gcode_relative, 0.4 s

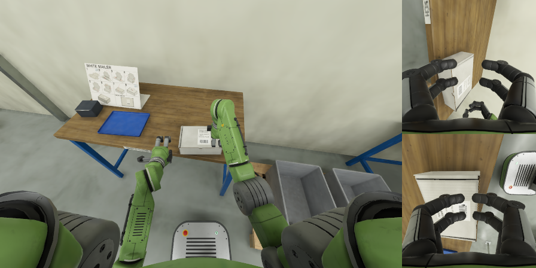R 531 -80 132, 15 1 -99, -99 0 -15, 11, tips 18 -14 131, 18 13 131, -18 14 130, -18 -14 130. L 473 170 169, 87 0 -50, 50 0 87, 39, tips 19 28 131, 18 -27 131, -18 -28 131, -18 27 131. Base. Head 0 52. Camera 107 1 728, 62 0 -79, 0 -100 0

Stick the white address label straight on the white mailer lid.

T1 G91 G1 X-15.7 Y-74.1 Z17.1 A0.0 B0.0 C0.0 S27.0
T1 M100 (thumb) 0.0 -5.2 -0.1
T1 M100 (index) 0.0 5.1 -0.2
T1 M100 (middle) 0.0 3.7 -0.1
T1 M100 (ring) 0.0 -4.2 -0.1
T2 G91 G1 X0.1 Y-0.3 Z0.0 A0.0 B0.0 C0.0 S39.3
